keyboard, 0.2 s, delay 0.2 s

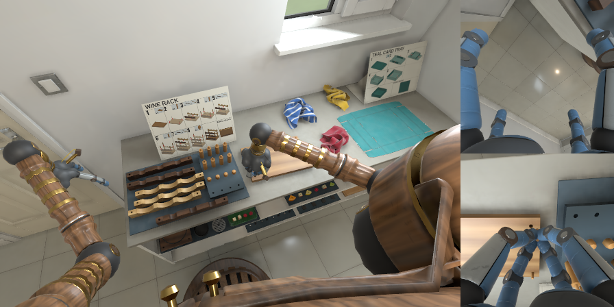R 109 866 474, 0 100 0, -87 0 50, 1, tips 0 -10 179, 11 0 178, 0 11 179, -10 0 179. L -640 815 357, 0 100 0, 95 0 30, 195, tips 0 110 179, 110 0 179, 0 -110 179, -110 0 179. Base. Head -18 56. Camera 940, 0 83 56, 100 0 0

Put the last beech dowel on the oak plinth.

R> x1
